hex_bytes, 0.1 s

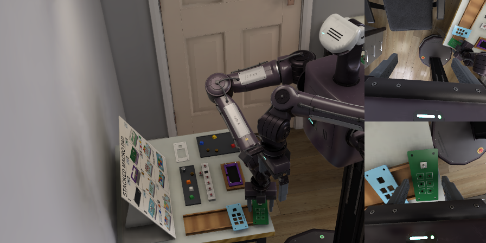R 152 1496 1235, 0 100 0, 100 0 -7, 66. L 155 1090 990, 0 100 0, -33 0 94, 110. Base. Camera 1532, -6 65 76, 100 9 0

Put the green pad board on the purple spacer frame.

80180082480080080066F800800800800800800000800800800
